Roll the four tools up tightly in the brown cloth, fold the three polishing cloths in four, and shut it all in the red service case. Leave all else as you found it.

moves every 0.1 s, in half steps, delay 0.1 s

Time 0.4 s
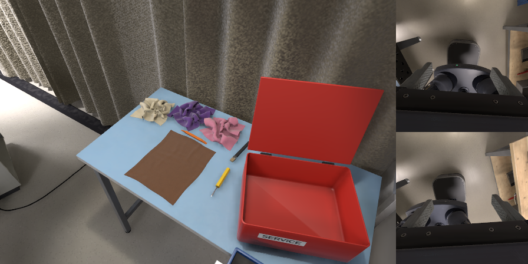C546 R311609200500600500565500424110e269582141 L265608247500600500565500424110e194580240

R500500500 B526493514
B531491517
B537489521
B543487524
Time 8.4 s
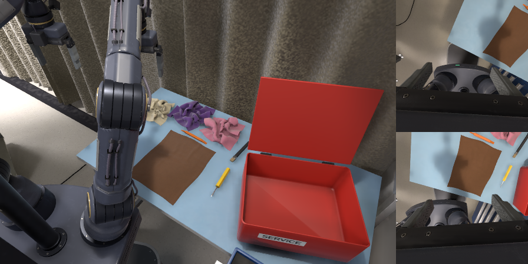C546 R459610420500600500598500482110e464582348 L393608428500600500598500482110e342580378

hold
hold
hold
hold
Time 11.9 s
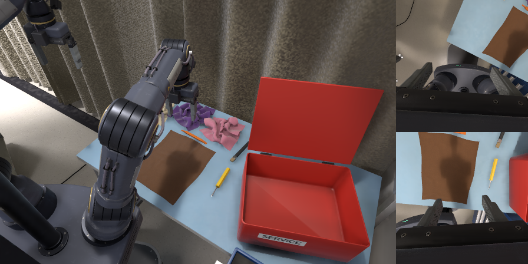C546 R492648408504600498593495464074e470583334 L394608429500600500598500482110e343580379

R558568474499510496500
R556568474500510498495
R556566474500510498500
R556568474499510496493
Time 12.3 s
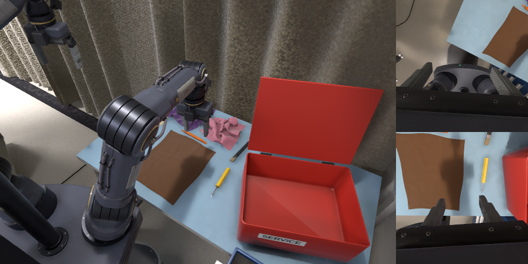C546 R504663403505600496590494457063e470583336 L394608429500600500598500482110e343580379

R556570474499510496500
R555570476501510496491
R551572477502508498500
R545576478500506498491
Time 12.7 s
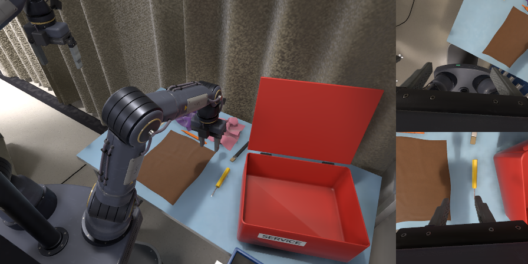C546 R516678399507600496587492452047e471583344 L394608429500600500598500482110e343580379

R537580481500504498500
R532584484
R526578485
R520564488
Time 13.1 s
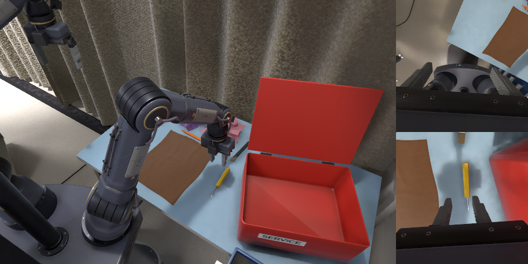C546 R523695395507600495586491450038e475586356 L394608429500600500598500482110e343580379

R513546492
R507528495
R501512496
hold
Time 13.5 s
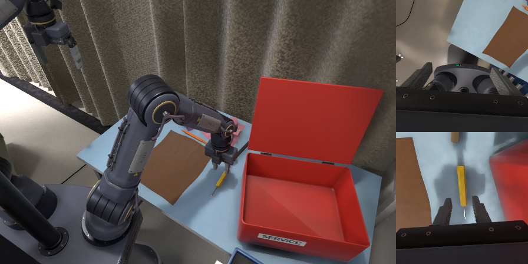C546 R525702394507600496586491450038e478589361 L394608429500600500598500482110e343580379

hold
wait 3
R498496498
hold
R496496499
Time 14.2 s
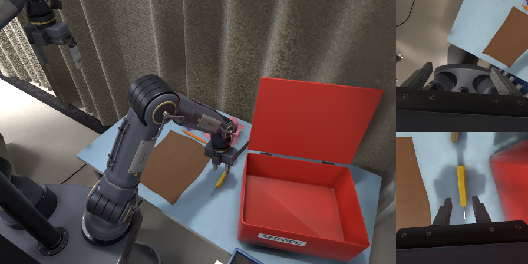C546 R525702394507600496586491450038e478589360 L394608429500600500598500482110e343580379

hold
hold
R500510498
R502522498
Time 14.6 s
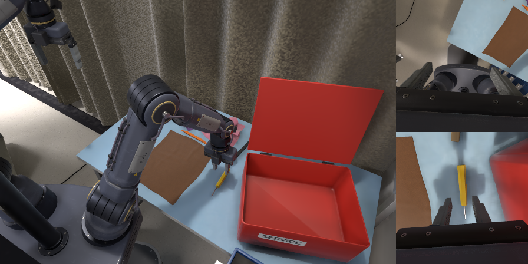C546 R525702394508600496586491450038e478589361 L394608429500600500598500482110e343580379

R503538495
R505546495
R503544495
R501532496
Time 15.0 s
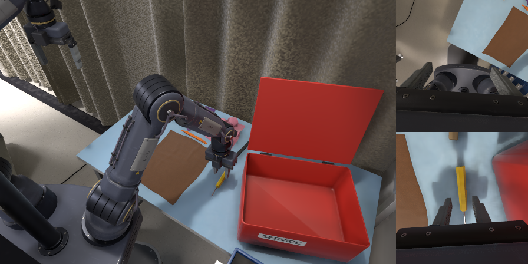C546 R526710394507600496586491450038e481593366 L394608429500600500598500482110e343580379

R499514496
R498504498
hold
hold
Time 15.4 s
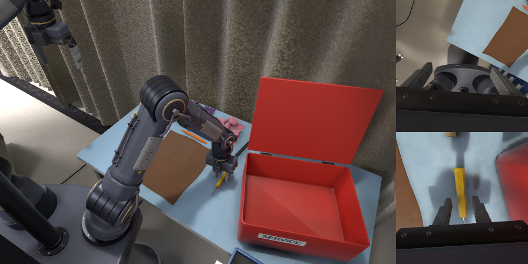C546 R526714393507600496586491450038e482594368 L394608429500600500598500482110e343580379

R500498498
R500500498500502500500
R500502498
R498504498
R498504500
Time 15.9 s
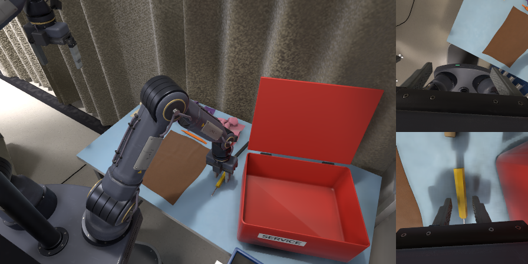C546 R527714393507600495586491449038e482594368 L394608429500600500598500482110e343580379

R498504498
R500504498
R498506498
R498506500
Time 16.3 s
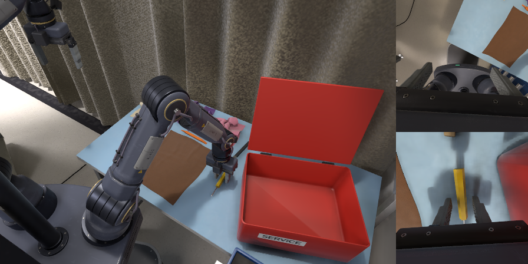C546 R527716393507600495586491449038e483595369 L394608429500600500598500482110e343580379

R498504498
R500504498
R498504498
R498504500
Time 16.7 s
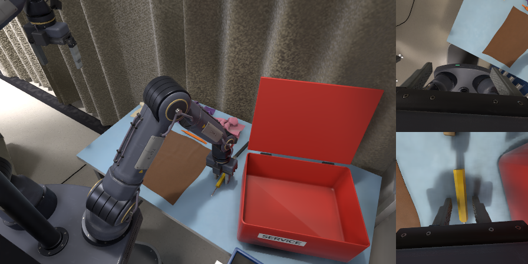C546 R527717393507600496586492449038e484595370 L394608429500600500598500482110e343580379

R498498498
hold
hold
hold
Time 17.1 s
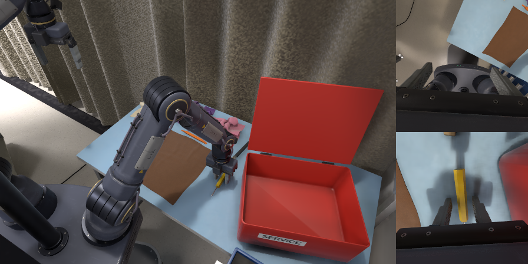C546 R527717393507600496586491449038e484595369 L394608429500600500598500482110e343580379

hold
hold
R498498500500500498495
hold
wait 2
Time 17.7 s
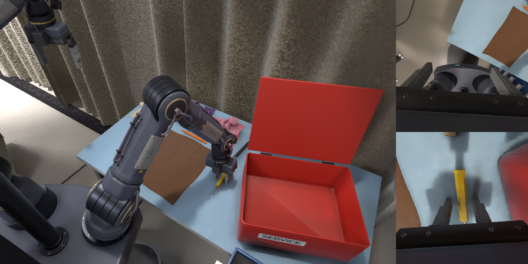C546 R527717394508600495586491449037e483595370 L394608429500600500598500482110e343580379

hold
R500498498500500500495
hold
R498498498500500500495
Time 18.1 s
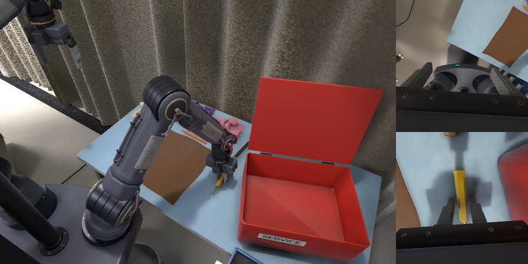C546 R527717394508600495586491449028e483595370 L394608429500600500598500482110e343580379

R498498498
R498498498502500500495
hold
R498498498500500500495
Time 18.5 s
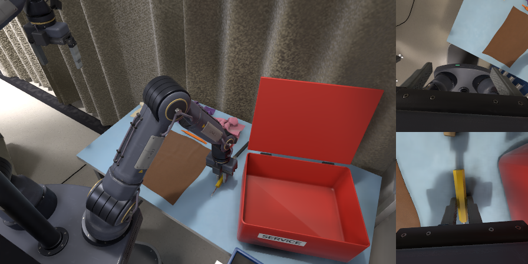C546 R527717394508600496586491449018e483595369 L394608429500600500598500482110e343580379

hold
R498498498500500500495
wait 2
R498492498
R498484498
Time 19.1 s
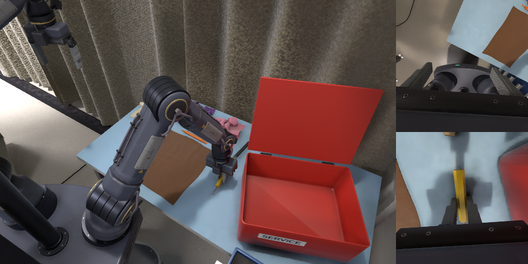C546 R527717393508600496586491449017e483595369 L394608429500600500598500482110e343580379

R496470501
R494460501500498500500
R490454504500494500500
R487458506500490502500
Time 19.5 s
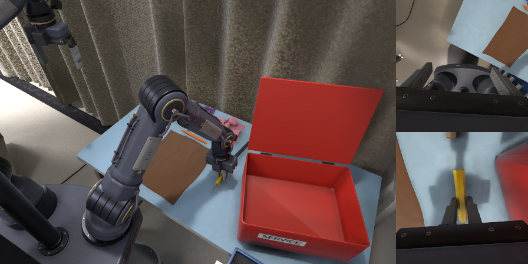C546 R526711394508600496586491450017e480591365 L394608429500600500598500482110e343580379

R480466514500482502500
R475476521500474502500
R468488524498468502500
R466492528498466502500
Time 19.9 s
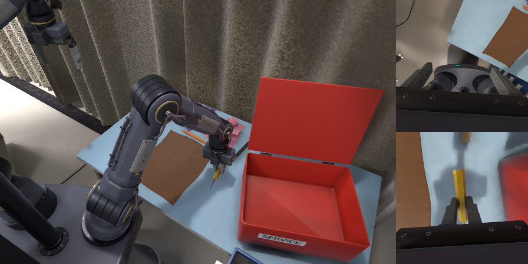C546 R522705397507600497593492463017e478589362 L394608429500600500598500482110e343580379

R464496529500464502500
R464496529500464502500
R464496529501464504500
R463494531501464504500
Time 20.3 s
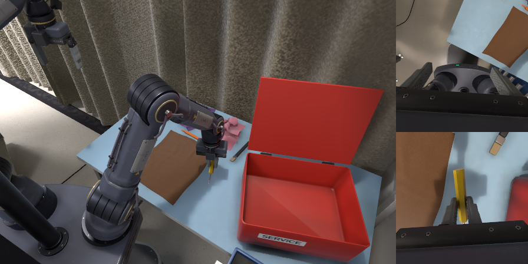C546 R515704403506600498599494487017e477589362 L394608429500600500598500482110e343580379

R464496529500464502500
R464496529500464502500
R466496528500464502500
R466494528500464502500
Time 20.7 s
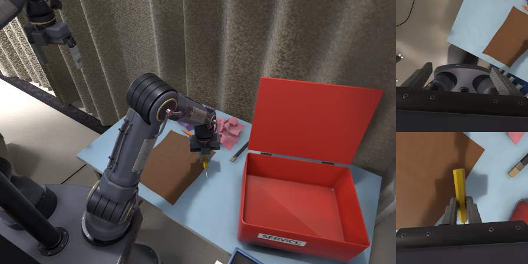C546 R509704409504600499599496510017e477589363 L394608429500600500598500482110e343580379

R464494529500464502500
R464496529501464504500
R464496529501464504500
R466496528500464502500
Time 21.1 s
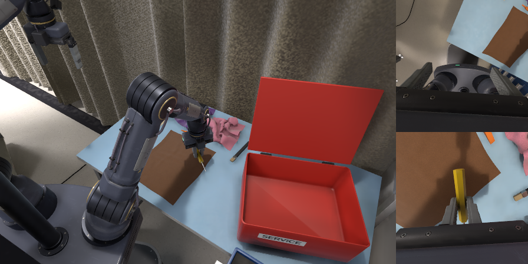C546 R501703416502600500592498538017e477589365 L394608429500600500598500482110e343580379

R464496529500462502500
R464496529500464502500
R460500529500464502500
R460506529500464502500
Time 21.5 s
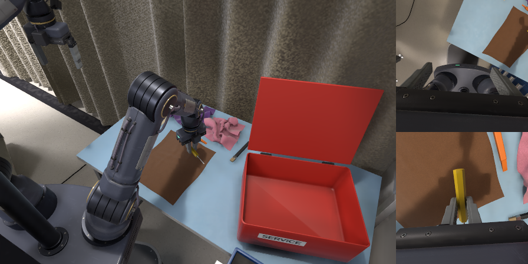C546 R495702422501600501580499561017e476590367 L394608429500600500598500482110e343580379

R457512532500464502500
R457516532500466500500
R460522527500470500500
R467524522500476500500
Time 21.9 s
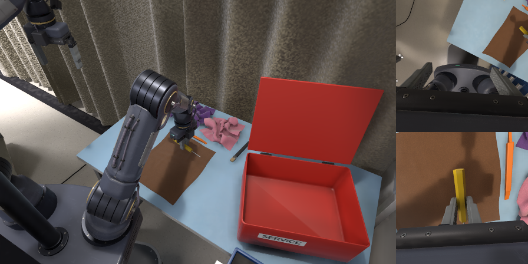C546 R486706429500600500562500579017e476593373 L394608429500600500598500482110e343580378

R478528514500484500500
R487530506502492500500
R494530501
R498526498
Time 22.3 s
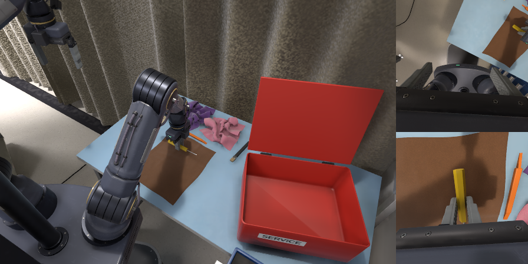C546 R482712431500600500553500585017e476596379 L394608429500600500598500482110e343580378

R498518498500500500500
R498510498
hold
R500500500
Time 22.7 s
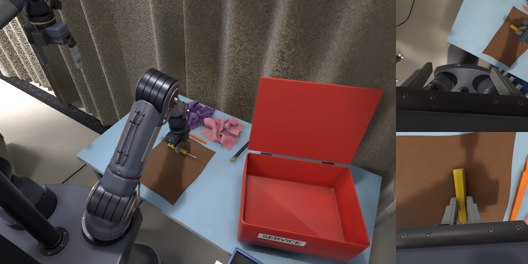C546 R482716431500600500553500585017e477597381 L394608429500600500598500482110e343580378

hold
hold
R498500498
R500502498498500498500
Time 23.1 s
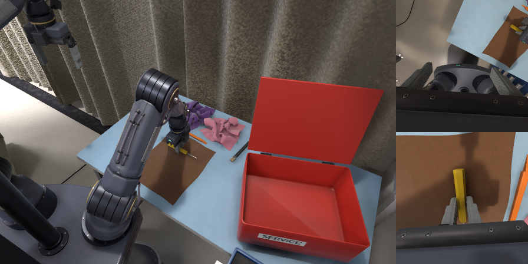C546 R482716432500600501553500585017e477597381 L394608429500600500598500482110e343580378

hold
hold
hold
R498498498502500500511
hold
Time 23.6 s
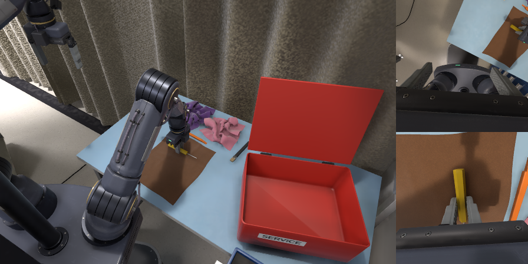C546 R482716432500600499553500585017e476597381 L394608429500600500598500482110e343580378

hold
hold
hold
hold
R500492498
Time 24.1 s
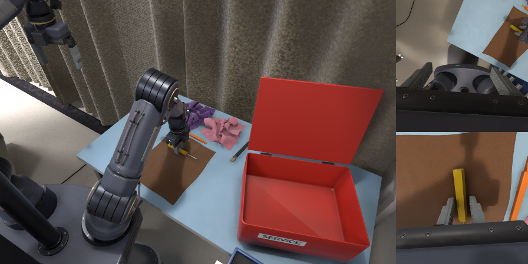C546 R482716432500600500553500584028e476597381 L394608429500600500598500482110e343580378

R500484498
R498472498
R500462498498500500503
R506452501498498498500
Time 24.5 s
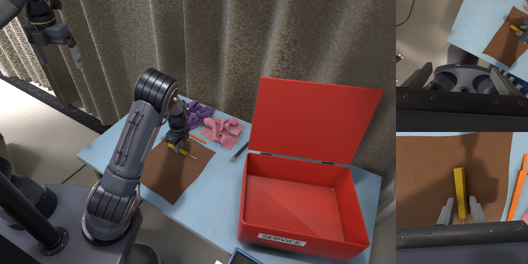C546 R482711431500600500553500585028e476595378 L394608429500600500598500482110e343580378

R517450503497498496506
R534452510496496490500
R551458515491494485503
R569464522491490481500
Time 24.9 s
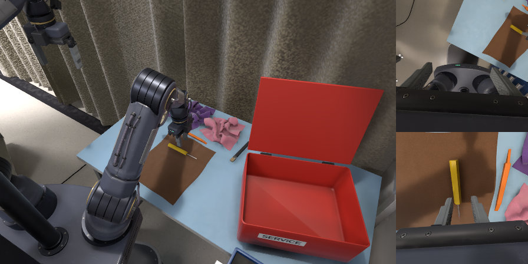C546 R489702434506600496551500586037e475593376 L394608429500600500598500482110e343580378

R579468525488490478504
R588470527488490476500
R588468529487490474500
R590470527488488476500
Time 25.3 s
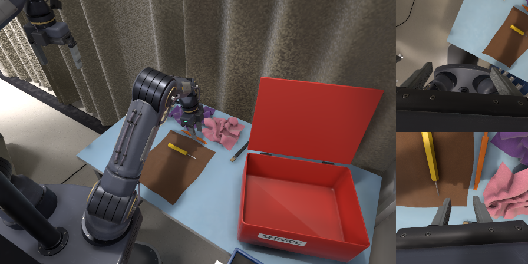C546 R506696440523597489544500590041e475597382 L394608429500600500598500482110e343580378

R588472525488488476500
R589478523490490477500
R587484521492490479500
R584494516495490481500
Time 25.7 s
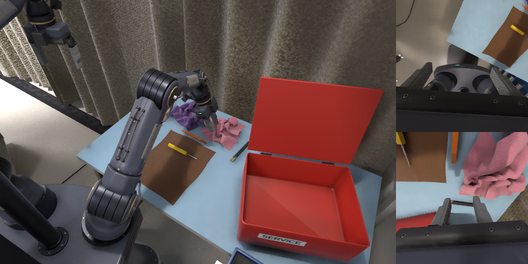C546 R522692444536592484538501592041e476601387 L394608429500600500598500482110e343580378

R583502512497490482500
R581506508500490486500
R582508506500490488500
R584510506500490486500
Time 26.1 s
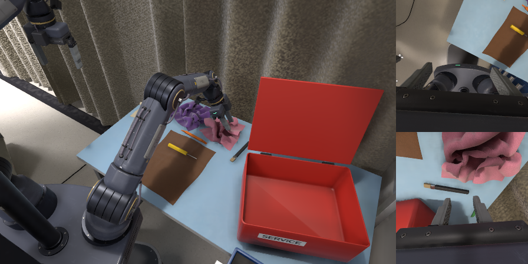C546 R542693447548586485531499595041e480608392 L394608429500600500598500482110e343580378

R581510508500492486500
R581510508500490486500
R578510505498490488500
R577510501498492490500
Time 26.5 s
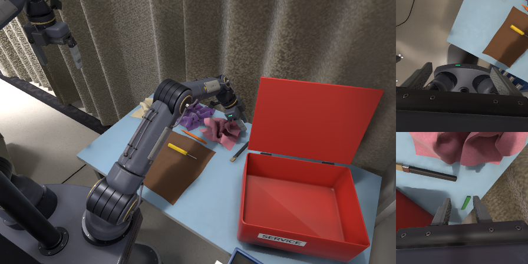C546 R559695449557582488524498597041e486616396 L394608429500600500598500482110e343580378

R571512498501494492500
R562514493501494494500
R555516488
R550518483500496498500
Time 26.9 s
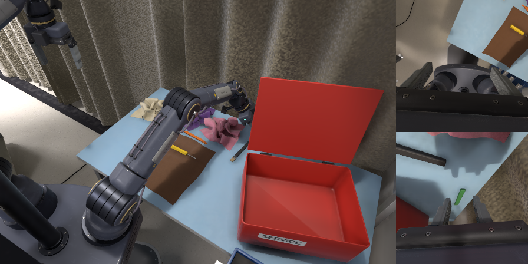C546 R573699448560579490521497598041e492624397 L394608429500600500598500482110e343580378

R550520481
R549520479
R548518482502498498500
R544516482
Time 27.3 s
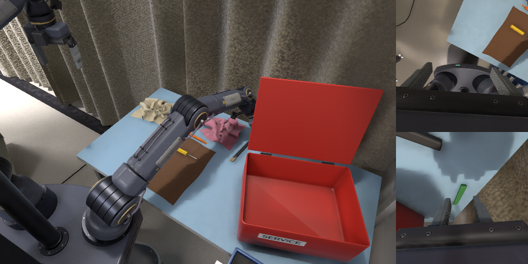C546 R584703444561579490519497598041e497631395 L394608429500600500598500482110e343580378

R536512486
R525508490500498500500
R513506494
R505500495
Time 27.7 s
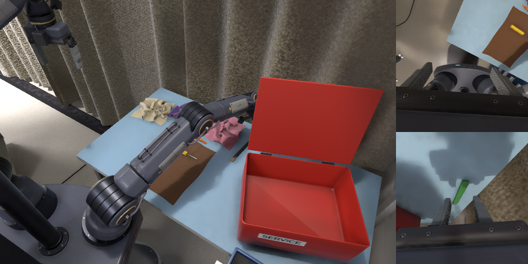C546 R590706442561579491518497598041e501635395 L394608429500600500598500482110e343580378

hold
hold
R498498498
hold
R502502498
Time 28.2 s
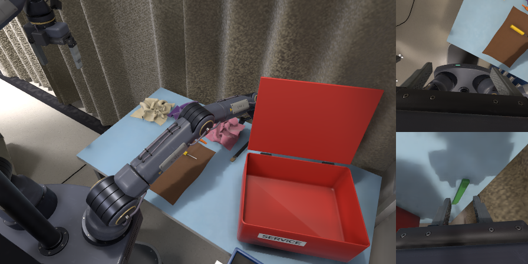C546 R590706442561579491518497598041e501636394 L394608429500600500598500482110e343580378

R506504497
R507506495
R505504495
R506504497
